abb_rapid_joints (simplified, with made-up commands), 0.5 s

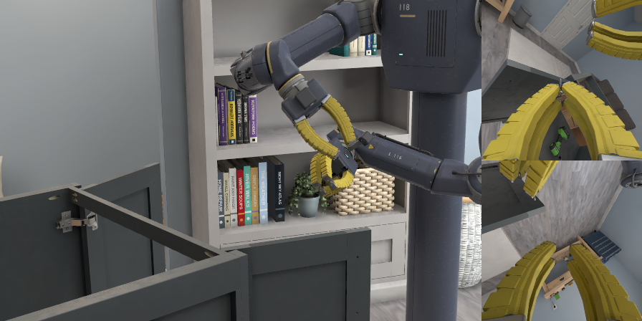R joints 70 10 -66 72 -109 88 160, 639 127 1019, -18 66 -73, -68 46 57, 21. L joints 30 9 -65 104 91 122 88, 608 55 920, 90 39 -22, 39 -45 80, 1. Camera 1824 972 1341, -70 -68 -23, -69 72 -3
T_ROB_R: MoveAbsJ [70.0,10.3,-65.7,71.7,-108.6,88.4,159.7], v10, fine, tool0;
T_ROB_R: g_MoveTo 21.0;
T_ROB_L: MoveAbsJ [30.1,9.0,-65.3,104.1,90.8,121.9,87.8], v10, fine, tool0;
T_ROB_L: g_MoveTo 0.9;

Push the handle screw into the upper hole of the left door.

T_ROB_R: MoveAbsJ [69.5,10.4,-65.3,72.1,-108.5,87.9,159.9], v10, fine, tool0;
T_ROB_R: g_MoveTo 20.0;
T_ROB_L: MoveAbsJ [27.5,5.7,-63.6,88.4,97.1,123.9,96.1], v300, fine, tool0;
T_ROB_L: g_MoveTo 0.0;
